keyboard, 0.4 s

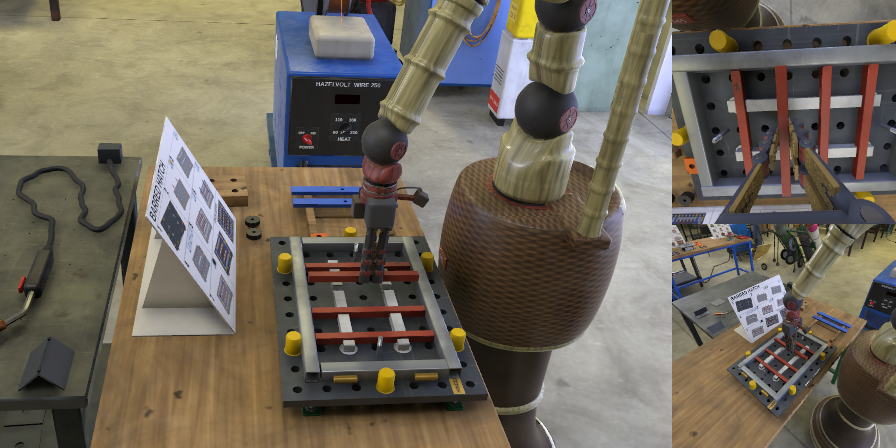R 127 830 1194, 0 100 0, 12 0 -99, 16. Base. Camera 933, 4 52 85, 100 -7 0

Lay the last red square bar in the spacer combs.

> f21 s1 x16
